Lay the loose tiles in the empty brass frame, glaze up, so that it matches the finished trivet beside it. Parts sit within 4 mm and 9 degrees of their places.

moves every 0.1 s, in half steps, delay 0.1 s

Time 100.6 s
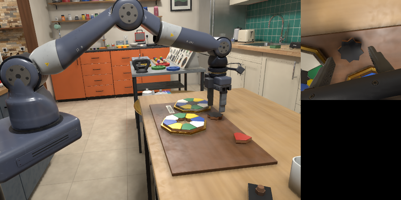C519 R560577448500600500530500405068e483488432

R497528497
R497528497
R499518498
R500512500
R498506501500500500460
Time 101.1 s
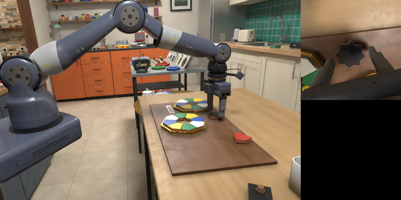C519 R560583448500600500530500405068e484490432

R496502502500500500460
R496498502500500500460
R498498501500500500460
R498498501500500500490
R497498499500500500490
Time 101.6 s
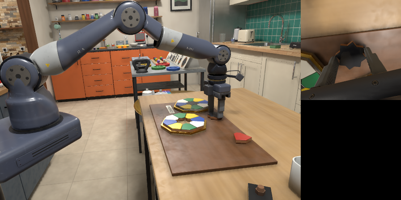C519 R560584448499600500530500405053e484491432

R497498499500500500490
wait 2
R498480501
R495464498
R481458491500504500500
R459462480500508500500
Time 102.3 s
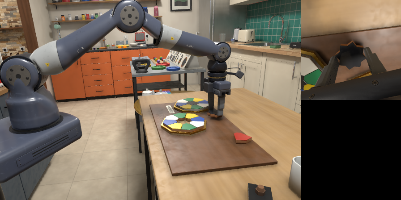C519 R559579448499600500530500404053e482486432

R428468468500510500500
R404478458500514500500
R395492451500516500500
R397504452500516500500
R420514464499512503500
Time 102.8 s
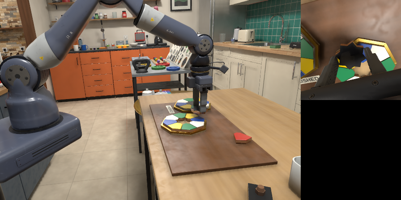C519 R537574438500600500518500402053e467464426

R444514476499508503500
R473510488
hold
R498500501500500500500
R498498501
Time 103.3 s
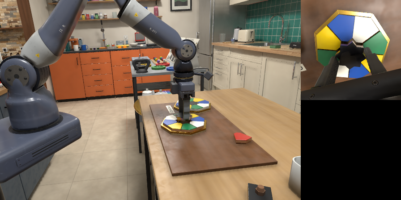C519 R527577433499600500513500401053e465461424

hold
R497504499
R497508499
R500512500
R500512500
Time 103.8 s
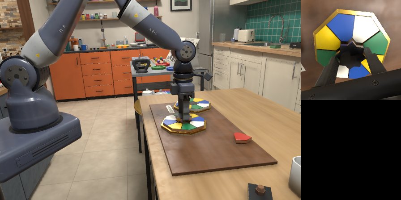C519 R527578433499600500513500401053e466462424

R498512501
R497510499
R500506500
R500504500
hold
